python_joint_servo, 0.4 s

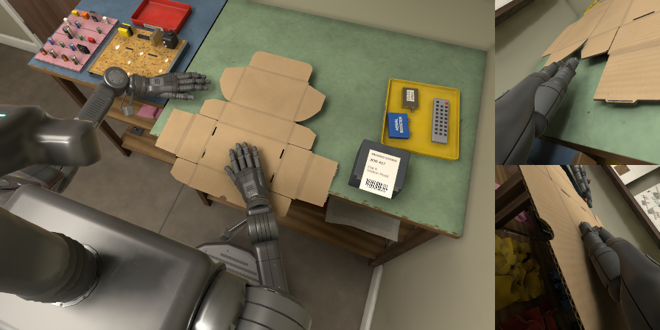R joints -12 14 -28 113 6 -27 -21, 375 -40 733, 54 9 -84, 59 67 45, 27, tips 53 106 72, 26 144 96, 4 151 105, -17 144 98, -40 123 85. L joints 28 31 -14 65 89 -61 -74, 549 260 754, 22 -31 -93, -52 76 -38, 29, tips 56 -104 74, 27 -143 97, 4 -153 102, -18 -144 97, -39 -121 88. Torso joints 289. Base. Camera 43 -228 1621, 37 22 -90, 36 -93 -7
right.servo_j([-0.218, 0.239, -0.483, 1.979, 0.100, -0.476, -0.365])
right.gripper.move(0.027)
right.move_thumb(0.053, 0.106, 0.072)
right.move_index(0.026, 0.144, 0.096)
right.move_middle(0.004, 0.151, 0.105)
right.move_ring(-0.017, 0.144, 0.098)
right.move_little(-0.040, 0.123, 0.085)
left.servo_j([0.497, 0.544, -0.245, 1.142, 1.561, -1.063, -1.288])
left.gripper.move(0.029)
left.move_thumb(0.056, -0.104, 0.074)
left.move_index(0.027, -0.143, 0.097)
left.move_middle(0.004, -0.153, 0.102)
left.move_ring(-0.018, -0.144, 0.097)
left.move_little(-0.039, -0.121, 0.088)
torso.move(0.289)
base.move(0.000, 0.000, 0.000)

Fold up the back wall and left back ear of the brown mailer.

right.servo_j([-0.254, 0.210, -0.471, 1.868, -0.009, -0.183, -0.422])
right.gripper.move(0.030)
right.move_thumb(0.056, 0.103, 0.076)
right.move_index(0.027, 0.143, 0.097)
right.move_middle(0.005, 0.155, 0.098)
right.move_ring(-0.018, 0.145, 0.097)
left.servo_j([0.497, 0.545, -0.245, 1.143, 1.560, -1.063, -1.287])
left.move_thumb(0.056, -0.104, 0.075)
left.move_little(-0.040, -0.122, 0.086)
